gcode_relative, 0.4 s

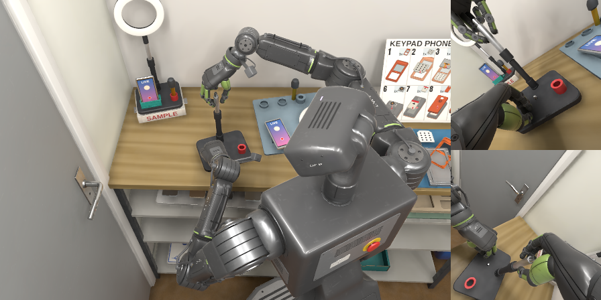R 563 27 214, 0 0 -100, 22 98 0, 15, tips 15 32 124, 24 62 125, 6 62 125, -10 40 66, -21 39 59. L 481 79 32, 30 -4 -95, -95 13 -30, 1, tips 15 -41 124, 24 -56 125, 6 -56 125, -10 -40 66, -22 -39 60. Base. Camera -313 385 1148, 57 -24 -78, -45 -89 -5

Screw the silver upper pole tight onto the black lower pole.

T1 G91 G1 X0.7 Y1.0 Z0.0 A0.2 B0.1 C15.0 S7.1
T1 M100 (thumb) 0.1 6.7 -1.9
T1 M100 (index) -0.4 -3.5 -0.8
T1 M100 (middle) -0.1 -2.8 -0.7
T1 M100 (ring) 0.1 0.5 -1.6
T2 G91 G1 X0.4 Y0.8 Z-0.3 A0.0 B0.0 C0.0 S22.7
T2 M100 (thumb) 0.2 1.0 -0.4
